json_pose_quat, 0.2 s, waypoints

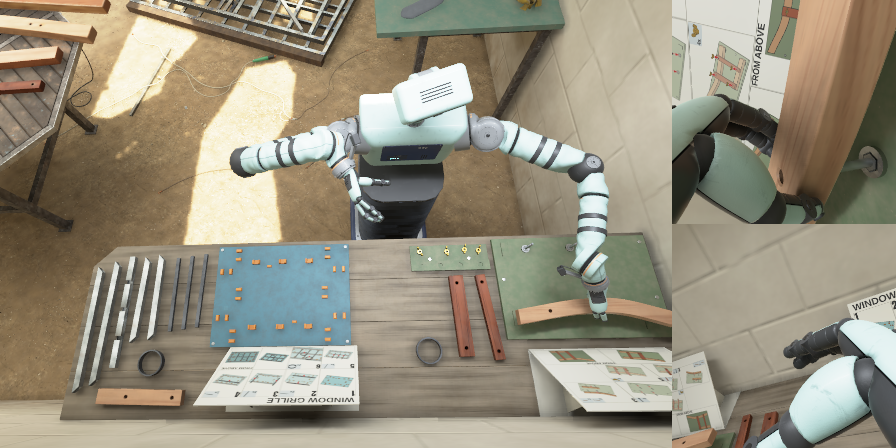R 376 -115 1271, 23 91 -35, 97 -25 -1, 81, tips 13 -10 103, 18 89 104, 3 90 105. L 606 552 944, 2 57 -82, -100 1 -1, 39, tips 13 -13 104, 20 -64 105, 5 -64 106. Base. Camera 768 -197 2136, -36 -4 -93, 1 100 -5
{"right": {"position": [0.376, -0.115, 1.271], "rotation": [0.352, -0.650, -0.502, -0.450], "gripper": 0.081, "thumb": [0.013, -0.010, 0.103], "index": [0.018, 0.089, 0.104], "middle": [0.003, 0.090, 0.105]}, "left": {"position": [0.606, 0.552, 0.944], "rotation": [0.215, -0.674, 0.676, 0.204], "gripper": 0.039, "thumb": [0.013, -0.013, 0.104], "index": [0.020, -0.064, 0.105], "middle": [0.005, -0.064, 0.106]}, "base": [0.000, 0.000, 0.000]}

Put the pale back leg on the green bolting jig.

{"right": {"rotation": [0.353, -0.649, -0.501, -0.450]}, "left": {"position": [0.606, 0.551, 0.941], "rotation": [0.218, -0.675, 0.675, 0.202], "gripper": 0.024, "thumb": [0.016, -0.049, 0.092], "index": [0.018, -0.045, 0.100], "middle": [0.004, -0.045, 0.099]}}
